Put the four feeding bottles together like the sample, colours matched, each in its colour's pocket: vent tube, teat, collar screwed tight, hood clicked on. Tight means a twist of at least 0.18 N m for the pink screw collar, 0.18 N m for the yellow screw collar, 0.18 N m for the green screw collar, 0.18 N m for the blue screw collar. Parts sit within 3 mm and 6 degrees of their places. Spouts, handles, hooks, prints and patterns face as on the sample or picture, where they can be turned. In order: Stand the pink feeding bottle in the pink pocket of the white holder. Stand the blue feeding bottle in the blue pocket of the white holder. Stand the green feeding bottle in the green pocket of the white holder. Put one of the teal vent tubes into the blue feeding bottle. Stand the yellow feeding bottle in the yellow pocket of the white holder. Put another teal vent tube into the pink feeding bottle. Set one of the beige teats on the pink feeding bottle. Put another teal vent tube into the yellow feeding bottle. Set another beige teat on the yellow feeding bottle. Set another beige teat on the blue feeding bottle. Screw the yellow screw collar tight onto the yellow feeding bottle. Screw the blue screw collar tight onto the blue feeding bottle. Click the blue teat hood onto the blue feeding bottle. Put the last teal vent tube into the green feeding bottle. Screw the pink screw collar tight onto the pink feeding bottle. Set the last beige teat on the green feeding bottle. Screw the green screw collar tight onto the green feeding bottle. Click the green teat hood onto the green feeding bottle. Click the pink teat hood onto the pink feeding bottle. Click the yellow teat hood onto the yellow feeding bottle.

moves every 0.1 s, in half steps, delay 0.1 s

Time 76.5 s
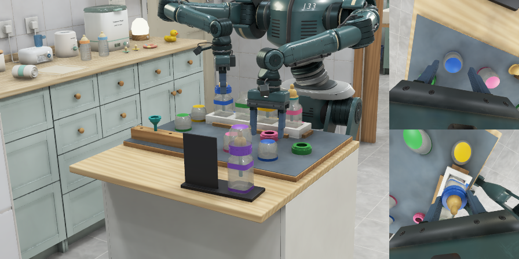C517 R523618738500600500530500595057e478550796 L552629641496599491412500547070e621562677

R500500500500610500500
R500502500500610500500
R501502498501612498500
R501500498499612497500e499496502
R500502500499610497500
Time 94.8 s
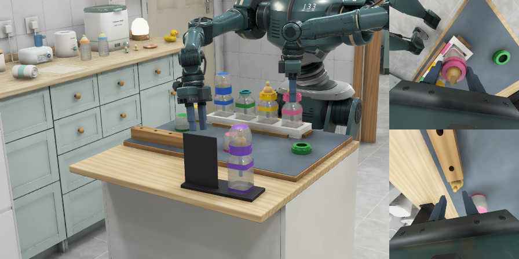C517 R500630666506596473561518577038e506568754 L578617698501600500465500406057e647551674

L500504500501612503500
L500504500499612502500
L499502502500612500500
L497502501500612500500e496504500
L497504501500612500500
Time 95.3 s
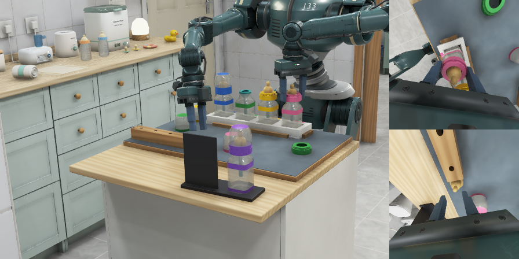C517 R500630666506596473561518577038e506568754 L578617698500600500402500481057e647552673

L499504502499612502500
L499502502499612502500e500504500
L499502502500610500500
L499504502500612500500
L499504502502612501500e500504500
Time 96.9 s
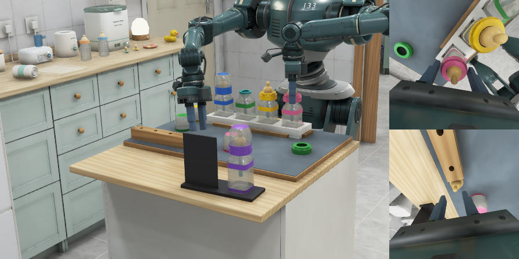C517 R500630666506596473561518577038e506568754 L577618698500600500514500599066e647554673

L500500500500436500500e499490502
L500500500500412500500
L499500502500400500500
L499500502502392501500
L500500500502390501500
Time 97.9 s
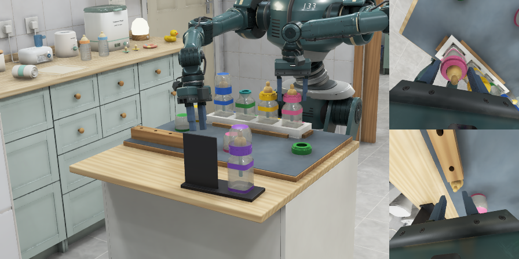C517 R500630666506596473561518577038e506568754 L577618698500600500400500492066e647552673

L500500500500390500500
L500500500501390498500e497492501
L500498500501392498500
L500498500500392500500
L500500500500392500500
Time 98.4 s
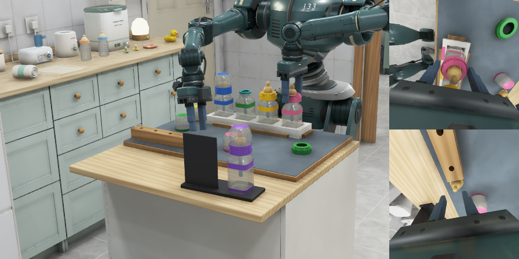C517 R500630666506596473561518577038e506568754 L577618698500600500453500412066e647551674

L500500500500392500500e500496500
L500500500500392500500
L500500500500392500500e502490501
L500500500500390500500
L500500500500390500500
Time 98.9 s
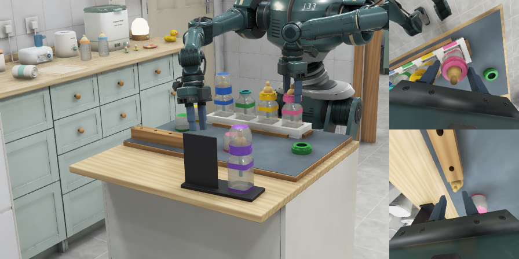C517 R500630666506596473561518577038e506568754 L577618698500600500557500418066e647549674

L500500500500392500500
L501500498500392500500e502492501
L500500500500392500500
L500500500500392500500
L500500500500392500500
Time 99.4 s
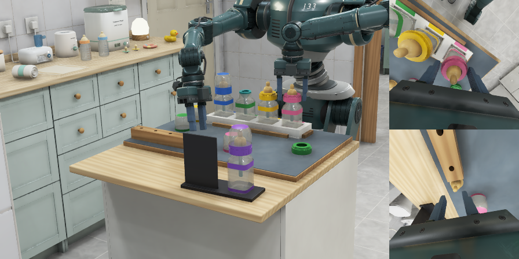C517 R500630666506596473561518577038e506568754 L577618698500600500600500493066e647548674

L500500500502390501500e499492502
L500500500502392501500
L500500500500404500500
L502500501500422500500
L502500501500454500500
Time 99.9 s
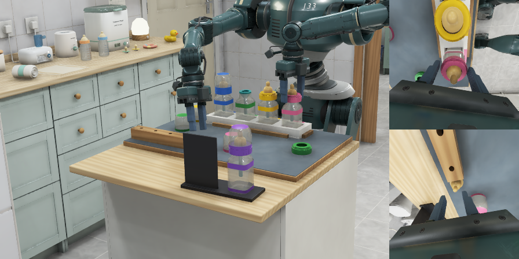C517 R500630666506596473561518577038e506568754 L578618698500600500564501576066e647547674

L500500500
hold
L500500500501500498486
hold
hold
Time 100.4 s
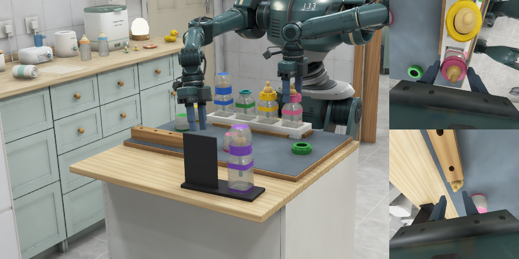C517 R500630666506596473561518577038e506568754 L578618698500600500562500579057e647547674

hold
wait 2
L500500500500530500500e502494501
L500500500499562502500
L500500500499586502500
L500500500500598500500
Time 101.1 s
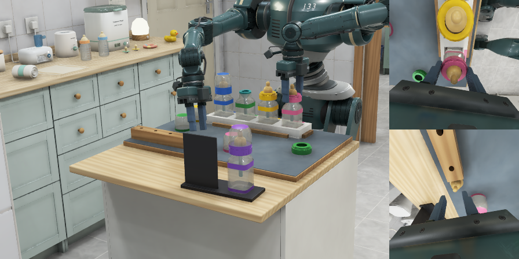C517 R500630666506596473561518577038e506568754 L578618698500600500587500549057e647547674

L498500499500602500500
L497500501500604500500e501504498
L499500502502604501500
L499500502501604503500
L500500500501604503500e504504500
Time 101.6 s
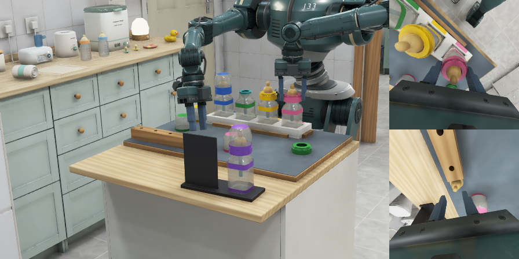C517 R500630666506596473561518577038e506568754 L578618698501600500591499458057e647549674

L500500500499604502500
L499500502500604500500
L499500502500604500500
L499500502502604501500e503504499
L500500500502604501500
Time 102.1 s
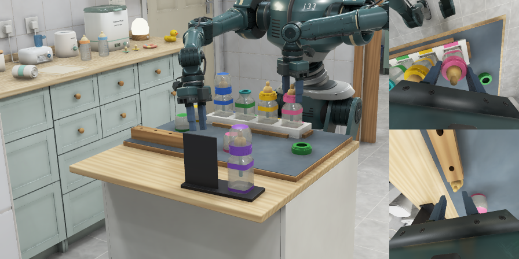C517 R500630666506596473561518577038e506568754 L578618698501600499527499404057e647550674

L500500500502604501500
L500502500500604500500
L499502502500606500500e500498500
L499500502500606500500
L499500502500604500500
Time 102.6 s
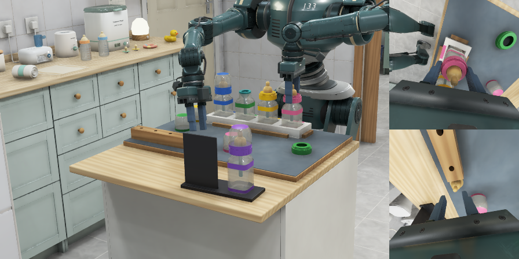C517 R500630666506596473561518577038e506568754 L578618698500600499437499423057e647551674

L500500500502604501500
L500500500502604501500
L500500500500604500500e500500500
L499500502500604500500
L500500500500604500500
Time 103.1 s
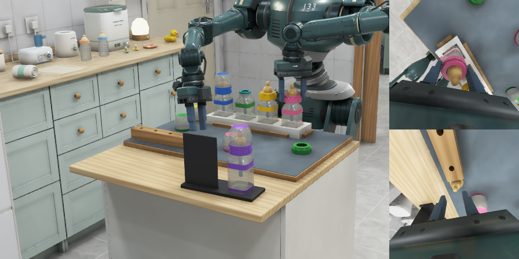C517 R500630666506596473561518577038e506568754 L577618698500600500400500507056e647552673

L500500500500604500500
L500500500500602500500
L500500500498596499500e497498501
L500500500498586499500
L500500500500564500500
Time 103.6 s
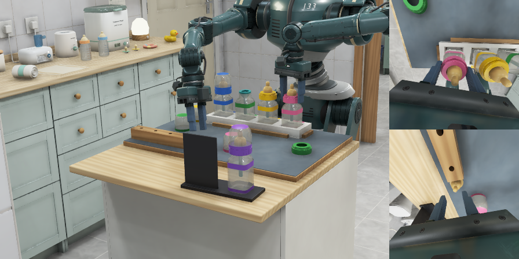C517 R500630666506596473561518577038e506568754 L577619698500600500444500583056e647553673

L500500500500544500500
L500500500500530500500
L500500500498524499500
L500500500500520500500
L500500500500518500500
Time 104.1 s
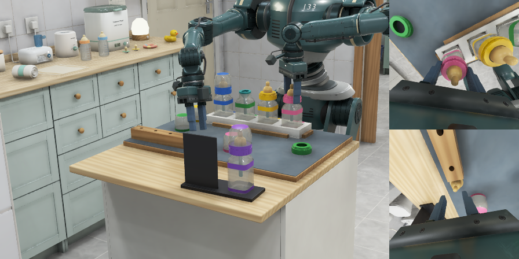C517 R500630666506596473561518577038e506568754 L577619698500600500477500597057e647554673

L500500500500518500500
L500500500500520500500
L500500500500498500500
hold
hold
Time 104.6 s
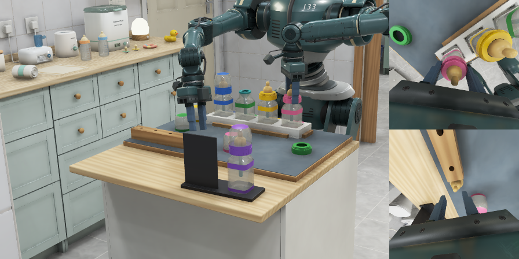C517 R500630666506596473561518577038e506568754 L577619698500600500483500599057e648554673

hold
hold
R500524500 L500500500500500500511
R500546500498500499500
R500548500
R498536499 L500494500
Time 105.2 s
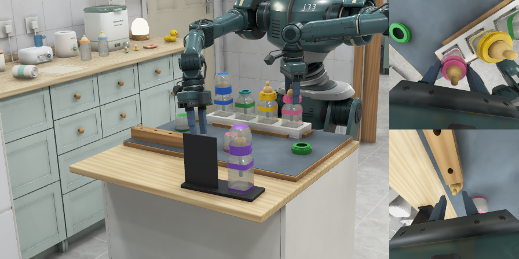C517 R500637666506596472561518577038e507572754 L577619698500600500483500599068e648554673

R500528500 L500468500
R500526500 L500438500500498500500
R500518500 L499412497500486500500
R500512500500500500486 L501404489500476500500
L501432461500470500503e516464508
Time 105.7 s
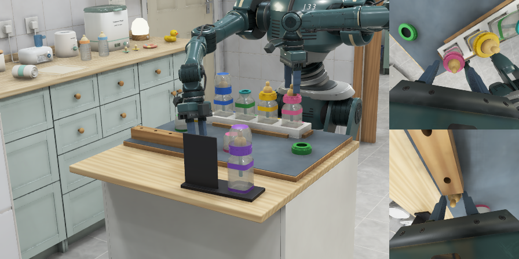C517 R500643666506596472561518577037e509575753 L577604697500600500477500597068e649547674

L501478429500468500500e518488504
L500528413500466500500
L500560413500466500500
L499574415500468500500
R500496500500498500500 L498576417500468500500
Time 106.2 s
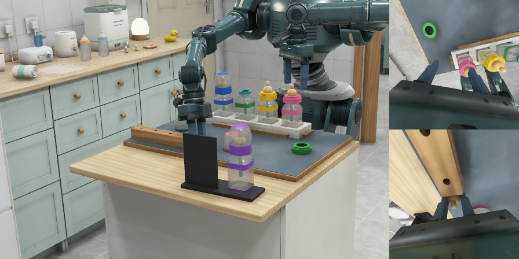C517 R500643666506596472561518577028e509575753 L578608676500600501446499584071e653551674

R503472504500490500500 L499576415498468499500
R506442510500482500500 L501576416498468499500
R518426527500472500500 L498578421499468502500
R533424547500466500500 L498580432499468502500
R544436564500464500500 L500574455497476501500e481528497
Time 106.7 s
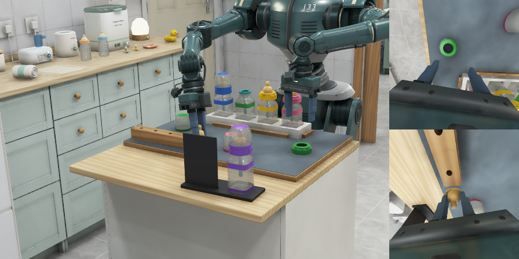C517 R503631670510596473548519585028e499568760 L578627657500600501426499567071e649561673

R553450575500462500500 L499558479497480501500
R556458581500462500500 L498532495500464500500
R555462583500462500500 L498512499500442500500
R554460580500462500500 L498500499500422500500
R556460581503462499500 L500500500500408500500
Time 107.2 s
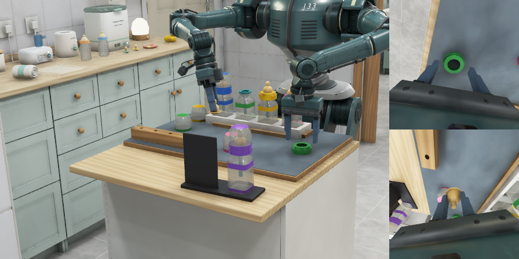C517 R518617692519596478514519597028e487560775 L578637652500600500404500527071e647564673

R556460581503462499500 L500500500500402500500
R555462583502462501500 L499500502500400500500e501492498
R554462582500462500500e484476537 L499500502500400500500
R554462582501462498500e486478533 L500498500500400500500
R555462583501462498500e488484530 L500498500502400501500
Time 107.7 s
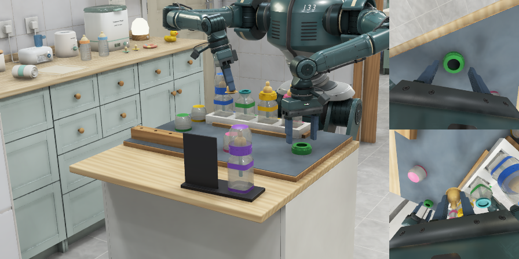C517 R531608711524596485483519597028e482555785 L578637652500600500415500447071e647563673

R553474579502464501500e492492521 L500500500502402501500
R538504554502472501500e494500513 L500502500500414500500
R522528528501482498500 L500500500500430500500
R508526511501492498500 L500500500500458500500
L500500500500484500500
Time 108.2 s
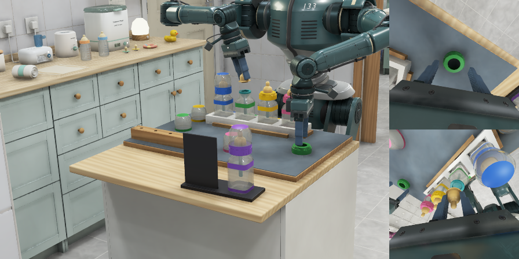C517 R541607726527596492460519590028e480556789 L578637652500600500475500403071e647562673

L500500500
R500500500
R500502500502500501500 L500504500
R500512500512500508500 L502518501
R500522500520500514500 L504532500
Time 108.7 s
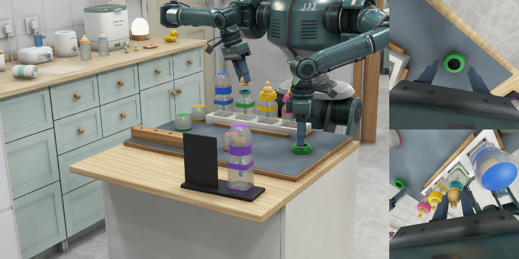C517 R541609726524597498459512590028e481556787 L578639652500600500478500402071e647563673

R503526499514500511500 L504536500
R501522498 L500530500
R499516502 L499520502
R500510500 L500510500
L501504498
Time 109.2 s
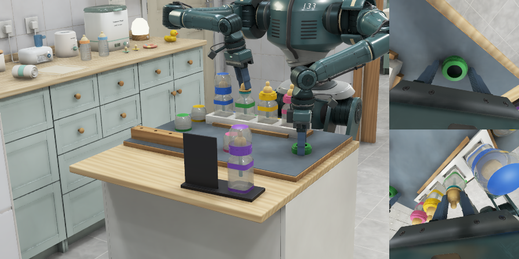C517 R541614726520598502459507591028e483556782 L579645652500600500478500403071e646566673

hold
hold
R500500500500500500510 L500498500500500500481
R500500500500500500508
L500500500
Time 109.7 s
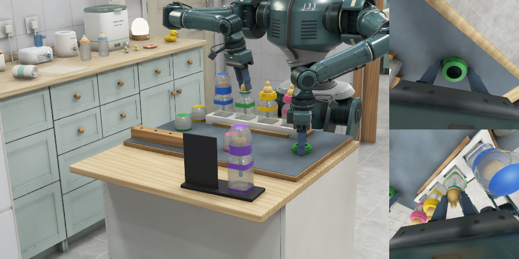C517 R541614726520598502459507591036e483557782 L579645652500600500478500403056e647566673

hold
R500496500
R500472500500498500500
R497444501500496500534 L499496502500498500500
R497420501500490504500 L498472504500492500500
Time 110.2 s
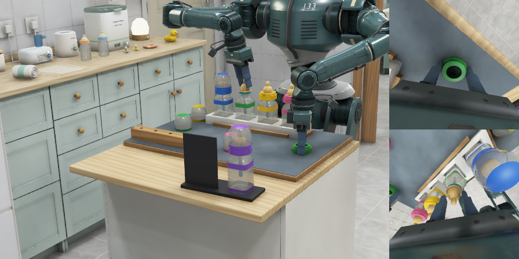C517 R541606726520598502457507590043e483554783 L579645653500600500479500402056e647566673

R490412502499484506500 L495442511500484500500
R464428500498482508500 L484426532500476500500
R433458496498482508500e497476521 L473424556501470498500
R414502494499482506500 L463430571501466498500
R410538492498482508500 L460438578500466500500
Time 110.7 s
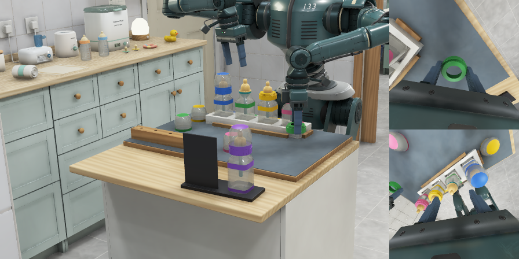C517 R526595725513599504442504582070e482547786 L572626665500600499504499400056e646558673

R410556492498482508500 L458444582502464501500
R412556493496482507500 L459446584503464499500
R412558493496480507500 L460444583501466498500
R412558493496480509500 L458444582500466500500
R410556492496482509500 L458444582500466500500
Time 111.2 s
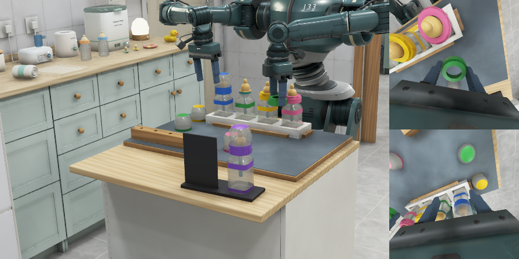C517 R503611723506600503428502570070e479556792 L560611687500600499536500407056e635550674

R413558491496482509500 L459444584502466501500e447458518
R423566494495482506500 L459444584503464499500
R438570494495482506500 L458444582500464500500
R462564497497488505500e498520504 L458444582500466500500
R483550498498492504500e500512500 L458450582500466500500
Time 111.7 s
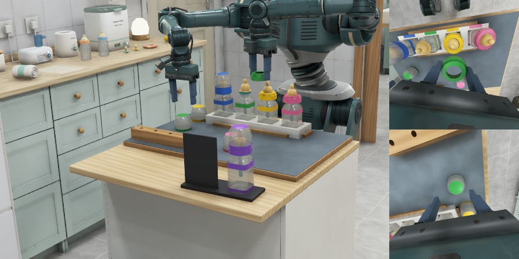C517 R487627722501600501419500559070e478563795 L549595709500600500563500422056e620539681

R496528498 L458470582502466501500
L460502578502466501500
L474548554500470500500
R500500500 L489582523500476500500
L497584505502486501500
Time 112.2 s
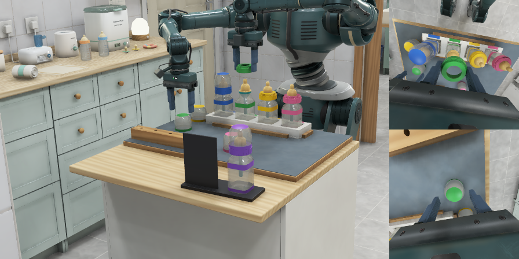C517 R487630722500600500419500558070e478564795 L542605723500600500581500442056e607539688

L500562500
L502532501
L500510500
hold
hold
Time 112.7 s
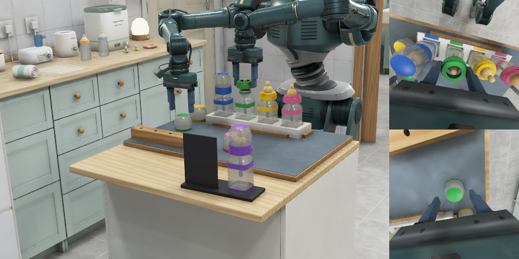C517 R487630722500600500419500558070e478564795 L542611723500600500582500442056e606543687

L502506501
L501512503
L501516503
L499518502
L500518500
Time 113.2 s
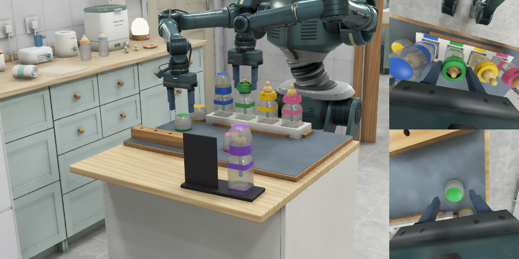C517 R487630722500600500419500558070e478564795 L542615724500600500581500442056e605545687

L500516500
L500512500
L500510500500504500500
L501508498500530500500
L500504500500560500500
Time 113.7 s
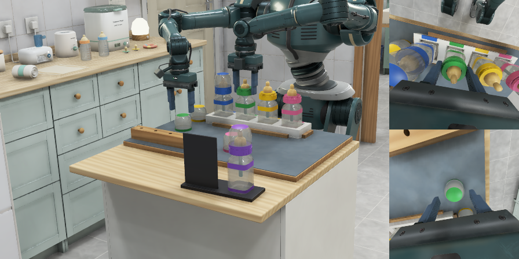C517 R487630722500600500419500558070e478564795 L542617724500600500576500435056e605546686

L500504500500584500500
L500504500500600500500
L500502500500606500500
L500502500500606500500
L500502500500606500500
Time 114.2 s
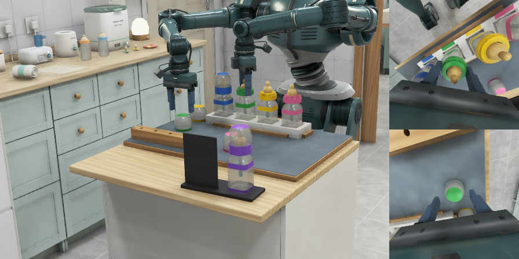C517 R487630722500600500419500558070e478564795 L542617724500600499490499400056e605550686

L500502500500608500500e501506498
L500502500500608500500
L500502500500606500500
L500502500500606500500
L501502503500606500500
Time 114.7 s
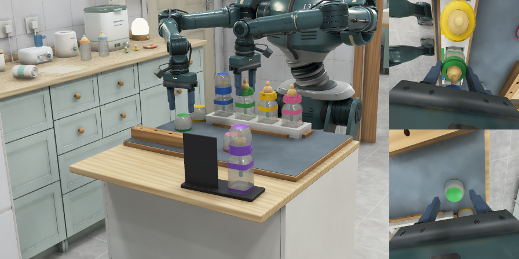C517 R487630722500600500419500558070e478564795 L542617723500600500412499453056e605552685

L501502503500606500500
L501502503501606498500
L499502502501606498500
L501502503501606498500
L501502503500606500500
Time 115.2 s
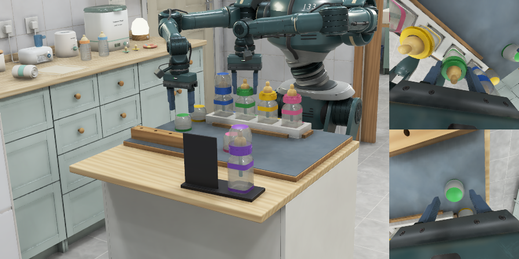C517 R487630722500600500419500558070e478564795 L542617723500600499411500546056e605555685

L502502501500606500500e500502500
L502502501501606498500
L502502501501606498500
L499502502500606500500
L500502500500604500500
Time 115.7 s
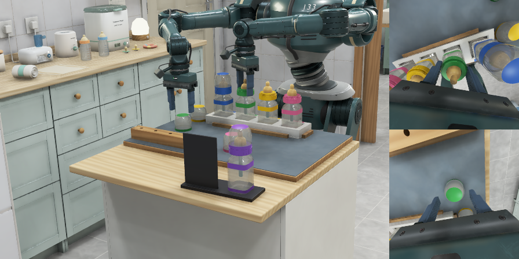C517 R487630722500600500419500558070e478564795 L542617724500600499488500599056e605556685

L500502500500594500500
R500500500 L500502500500576500510
L502502501500546500500
hold
hold
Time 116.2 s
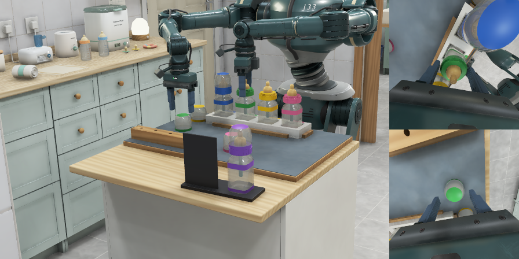C517 R487630722500600500419500558070e478564795 L542618724500600500534500594066e605557684

hold
hold
L498500499500470500500
L498500499500438500500
L500500500501414498500
L500500500501404498500e499486502
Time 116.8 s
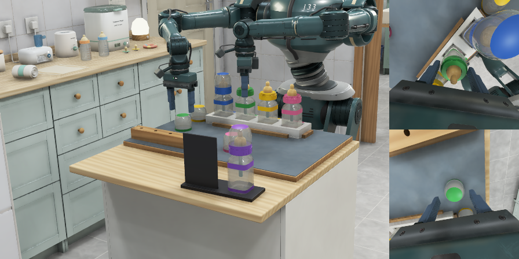C517 R487630722500600500419500558070e478564795 L542618724500600500487500599066e605557684

L500500500500398500500
L500500500500396500500
L500500500500396500500
L500500500500394500500
L499500502500394500500
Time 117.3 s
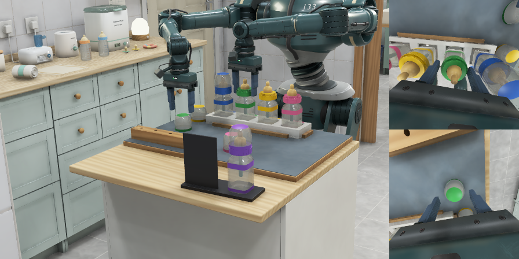C517 R487630722500600500419500558070e478564795 L542618724500600500416500554066e605554685

L500500500502396501500
L500498500500396500500
L501500498500396500500
L500500500500396500500
L500500500500396500500
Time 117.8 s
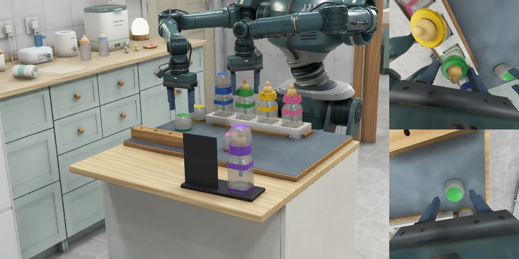C517 R487630722500600500419500558070e478564795 L542618724500600500411500454066e605553685

L500500500500396500500
L500500500500396500500e502486501
L500500500502396501500
L500500500502396501500
L500500500501396498500
